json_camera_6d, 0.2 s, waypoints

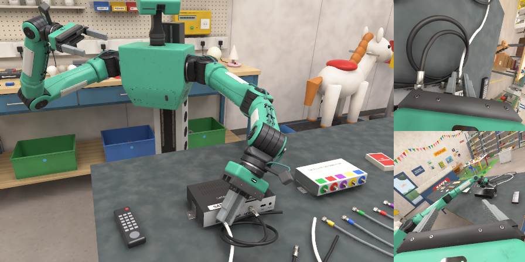R -331 -277 921, 93 30 -18, -34 63 -70, 110. L 67 203 676, -49 86 -13, -71 -48 -51, 15. Camera 492, 1 -92 -40
{"right": {"position": [-0.331, -0.277, 0.921], "rotation": [0.095, -0.713, -0.694, -0.342, 0.632, -0.695], "gripper": 0.110}, "left": {"position": [0.067, 0.203, 0.676], "rotation": [0.501, 0.157, -0.851, -0.712, -0.485, -0.509], "gripper": 0.015}}

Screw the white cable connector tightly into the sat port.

{"right": {"position": [-0.332, -0.277, 0.921], "rotation": [0.093, -0.714, -0.694, -0.342, 0.631, -0.696], "gripper": 0.110}, "left": {"position": [0.066, 0.204, 0.676], "rotation": [0.484, 0.128, -0.865, -0.777, -0.391, -0.493], "gripper": 0.026}}
